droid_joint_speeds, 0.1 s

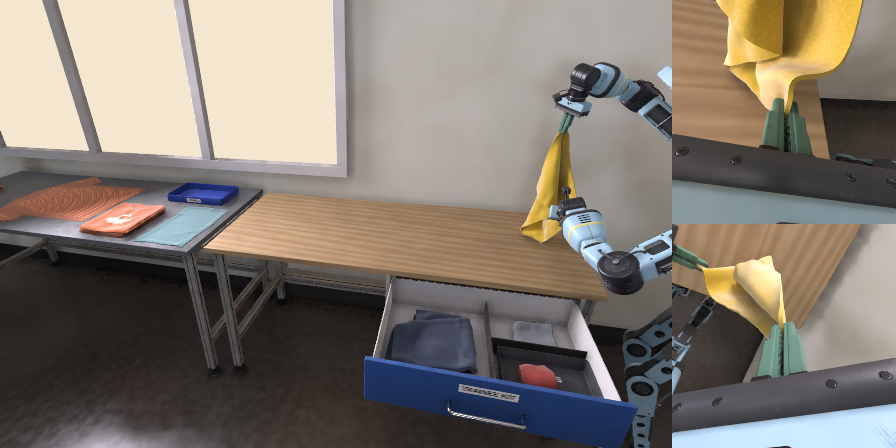R joints 145 24 -99 77 109 -107 -6, 512 -169 676, 15 -17 -97, 82 -53 22, 3. L joints 66 30 -60 109 75 -53 -22, 443 -38 355, 10 -82 -57, -99 -11 -1, 3. Torso joints 474. Base. Camera 455 1591 1031, 49 -76 -44, -85 -53 -3

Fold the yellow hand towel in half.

[0.11, -0.01, -0.33, -0.07, 0.27, 0.05, 0.44, 0.99, 0.24, 0.11, 0.01, 0.22, -0.05, -0.38, 0.39, 1.00, -0.002, 0.000, 0.000, 0.00]
